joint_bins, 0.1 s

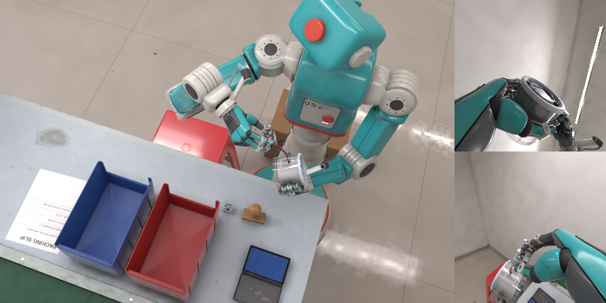R joints 75 44 -13 111 100 -76 59, 319 -85 441, -13 87 -47, 92 28 26, 18, tips 8 15 83, 15 43 84, 3 43 83, -6 28 37, -14 27 34. L joints 22 -1 -40 104 32 38 95, 322 -27 349, -11 -41 91, -92 -30 -24, 59, tips 10 3 82, 13 -66 82, 3 -65 83, -9 -65 81, -18 -68 67. Torso joints 328. Camera 759 -38 1228, -44 -13 -89, -33 94 3

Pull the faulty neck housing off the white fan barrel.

128 128 128 128 128 128 128 12 128 128 128 128 128 128 128 128 128 128 128 128 128 128 128 128 128 128 128 128 128 128 178 128 128 128 129 127 128 128 128 128 128 128 128 128 127 128 128
